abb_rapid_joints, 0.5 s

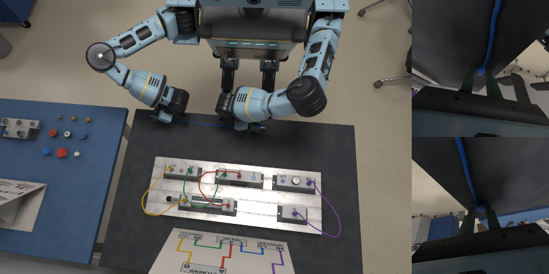R joints 129 54 -134 134 -114 99 -5, 335 -379 20, -2 -62 -78, 100 -3 -1, 25. L joints 128 -8 -123 103 -77 91 13, 346 56 21, 1 61 -79, -100 1 0, 25. Torso joints 392. Base. Camera 856 5 1154, -36 -13 -92, -13 99 -9
T_ROB_R: MoveAbsJ [128.7,53.6,-133.9,133.8,-114.1,98.9,-4.6], vmax, fine, tool0;
T_ROB_R: g_MoveTo 24.8;
T_ROB_L: MoveAbsJ [127.7,-8.3,-122.8,102.6,-77.1,91.1,13.3], vmax, fine, tool0;
T_ROB_L: g_MoveTo 24.8;
Set_torso [392.3];
Set_base [0.0,0.0,0.0];

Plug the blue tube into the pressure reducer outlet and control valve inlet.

T_ROB_R: MoveAbsJ [127.9,53.3,-134.2,133.3,-114.8,98.4,-4.3], vmax, fine, tool0;
T_ROB_L: MoveAbsJ [127.0,-8.5,-123.3,102.2,-77.6,90.7,13.4], vmax, fine, tool0;
